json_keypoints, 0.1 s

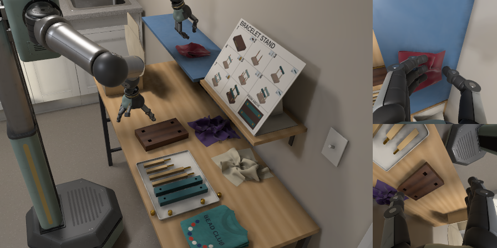R 361 -248 206, 12 22 -97, -88 48 0, 126, tips 0 -76 145, 23 74 147, 0 74 147, -23 74 147. L 740 69 417, 40 0 -92, 92 -1 40, 30, tips 0 25 145, 23 -23 146, 0 -23 147, -23 -23 146. Base. Camera 67 -1433 1113, 32 72 -61, 92 -39 3
{"right": {"points": [345.7, -274.3, 321.7, 424.8, -282.9, 205.9, 296.5, -212.9, 205.2], "thumb": [0.0, -75.7, 145.2], "index": [23.0, 74.3, 147.0], "middle": [0.0, 74.1, 146.9], "ring": [-23.0, 74.2, 146.7]}, "left": {"points": [692.4, 68.7, 527.3, 763.0, 68.9, 427.1, 717.0, 69.2, 407.2], "thumb": [0.0, 24.8, 145.0], "index": [23.0, -23.1, 146.4], "middle": [0.0, -23.0, 146.5], "ring": [-23.0, -23.1, 146.4]}, "base": [0.0, 0.0, 0.000]}

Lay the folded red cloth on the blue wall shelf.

{"right": {"points": [345.0, -274.1, 321.9, 424.1, -282.8, 206.1, 295.9, -212.8, 205.4], "thumb": [0.0, -75.3, 145.3], "index": [23.0, 73.4, 147.1], "middle": [0.0, 74.0, 147.0], "ring": [-23.0, 74.1, 146.8]}, "left": {"points": [700.4, 71.3, 525.0, 769.7, 71.3, 423.8, 723.4, 71.6, 404.5], "thumb": [0.0, 25.0, 145.0], "index": [23.0, -23.2, 146.4], "middle": [0.0, -23.4, 146.2], "ring": [-23.0, -23.2, 146.3]}}
